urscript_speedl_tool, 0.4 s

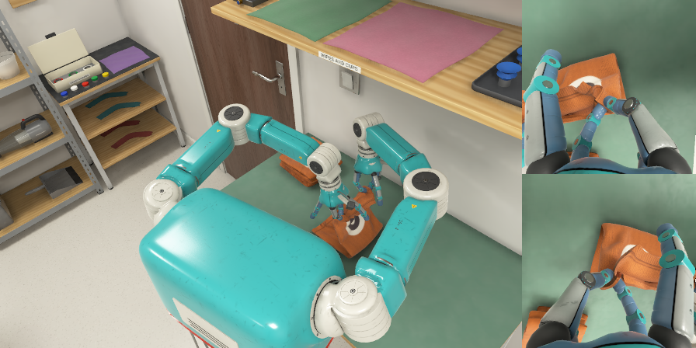R 200 943 894, 1 99 -17, -97 -3 -24, 0, tips 0 -1 122, 76 0 122, 0 12 122, -75 0 122. L 100 946 793, 17 98 -11, -31 -5 -95, 0, tips 0 -1 121, 76 0 122, 0 -12 122, -83 0 119. Base. Camera 1895, -10 68 73, 99 14 0

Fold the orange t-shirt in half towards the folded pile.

speedl(in_tool([0.070, -0.035, 0.011, -0.03, -0.01, 0.17]), a=5) # right
rq_move(255) # right
set_thumb([0.000, 0.000, 0.000]) # right
set_index([0.000, 0.000, 0.000]) # right
set_middle([0.000, 0.000, 0.000]) # right
set_ring([0.000, 0.000, 0.000]) # right
speedl(in_tool([0.046, 0.028, 0.010, -0.03, 0.00, 0.18]), a=5) # left
rq_move(255) # left
set_thumb([0.000, 0.000, 0.000]) # left
set_index([0.000, 0.000, 0.000]) # left
set_middle([0.000, 0.000, 0.000]) # left
set_ring([0.000, 0.000, 0.000]) # left
set_base([0.000, -0.010, 0.173])
